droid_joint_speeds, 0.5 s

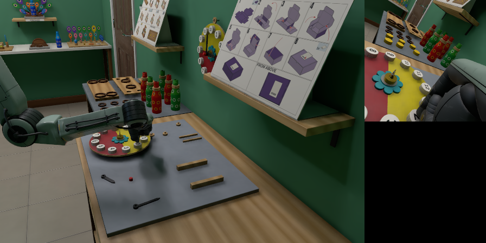R joints 58 13 91 53 -97 -72, 476 -287 74, 20 18 -96, 87 42 26, 0, tips 27 53 97, 23 58 149, 8 52 90, -14 48 79. Torso joints 666. Base. Camera -303 -932 610, 79 45 -42, 51 -86 2

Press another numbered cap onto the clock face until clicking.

[-0.01, 0.01, -0.19, -0.02, 0.11, -0.12, 1.00, 0.000, 0.000, 0.000, 0.000, 0.000, 0.000, 0.000, 0.000, 0.000, 0.000, 0.000, 0.000, -0.001, 0.000, 0.000, 0.000]
